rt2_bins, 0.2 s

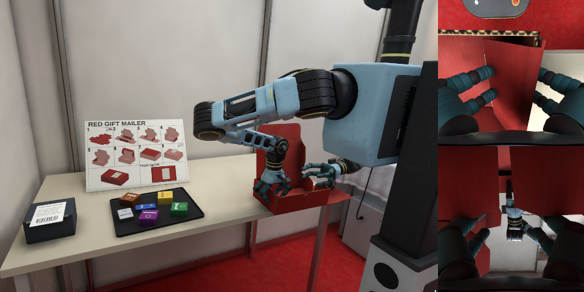R 334 -90 875, 1 99 -11, -100 1 2, 70, tips 19 -43 131, 19 43 131, -19 42 131, -19 -42 131. L 324 110 809, 0 -4 -100, 3 100 -4, 40, tips 19 29 114, 19 -28 114, -19 -27 113, -19 29 115. Base. Camera -376 666 1273, 87 -40 -28, -41 -91 4

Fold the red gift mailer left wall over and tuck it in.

0 128 128 128 128 128 128 89 128 128 128 128 128 128 128 128 128 128 128 128 128 131 123 127 128 128 174 128 128 128 128 129 127 128 129 127 128 128 127 128 128 128
